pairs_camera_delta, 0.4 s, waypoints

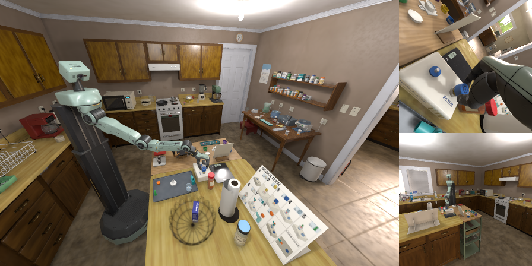R 39 290 1113, 13 96 24, 92 -20 33, 18, tips 20 30 149, 20 80 150, 8 54 76, -13 52 68. Base. Camera 1822, 1 -87 -49

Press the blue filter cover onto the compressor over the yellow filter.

position x=+0 y=+2 z=+1 rotation rx=+0.0 ry=+0.0 rz=-0.1 grip=-15 thumb thumb_x=+2 thumb_y=+19 thumb_z=-4 index index_x=+2 index_y=-17 index_z=-5 middle middle_x=+0 middle_y=-1 middle_z=+1 ring ring_x=+0 ring_y=+0 ring_z=+0
